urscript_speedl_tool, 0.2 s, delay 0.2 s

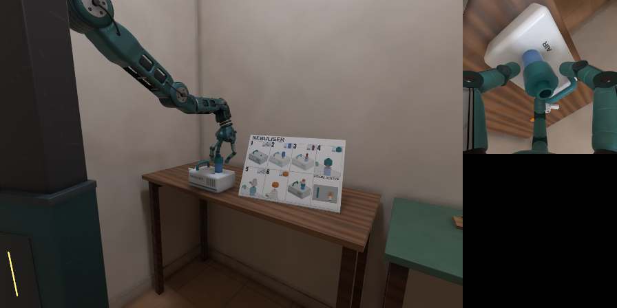R -57 235 1083, -28 96 6, -93 -29 23, 60, tips 0 -38 152, 33 19 152, -34 19 153. Base. Camera 392, 0 20 98, 100 -1 0

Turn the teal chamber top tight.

speedl(in_tool([0.000, 0.000, 0.000, 0.00, 0.00, 0.00]), a=5)
rq_move(168)
set_thumb([0.000, 0.010, 0.000])
set_index([-0.010, -0.005, 0.000])
set_middle([0.013, -0.008, -0.002])
set_base([0.000, 0.000, 0.00])
